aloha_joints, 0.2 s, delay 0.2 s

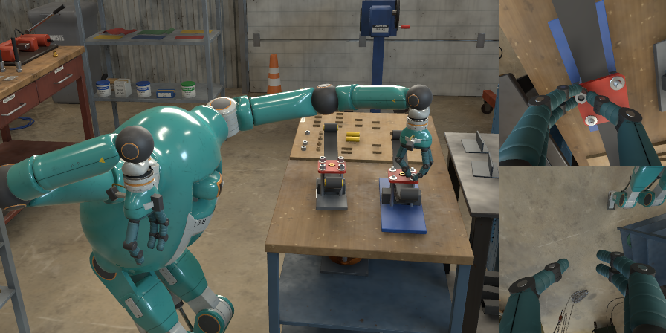R joints 115 136 -63 122 121 -108 -71, 267 -460 233, 0 0 -100, 0 100 0, 40, tips 0 -29 145, 12 28 146, -12 28 146. L joints 113 58 -68 49 -90 100 -169, 662 327 125, 0 1 -100, -99 10 0, 8, tips 0 13 145, 12 -9 147, -12 -14 147. Torso joints 382. Base. Camera 917 -1311 886, -40 82 -41, 91 42 -4
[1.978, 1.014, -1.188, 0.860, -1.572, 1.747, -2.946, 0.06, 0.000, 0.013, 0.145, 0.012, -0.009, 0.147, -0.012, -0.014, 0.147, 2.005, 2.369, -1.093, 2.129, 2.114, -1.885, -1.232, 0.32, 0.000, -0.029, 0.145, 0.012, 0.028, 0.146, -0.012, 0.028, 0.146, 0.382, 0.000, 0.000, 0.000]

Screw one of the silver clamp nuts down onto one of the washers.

[1.979, 1.013, -1.188, 0.857, -1.573, 1.747, -2.917, 0.15, 0.000, 0.019, 0.145, 0.012, -0.017, 0.147, -0.012, -0.020, 0.146, 2.005, 2.369, -1.093, 2.129, 2.114, -1.885, -1.232, 0.32, 0.000, -0.029, 0.145, 0.012, 0.028, 0.146, -0.012, 0.027, 0.146, 0.382, 0.000, 0.000, 0.000]
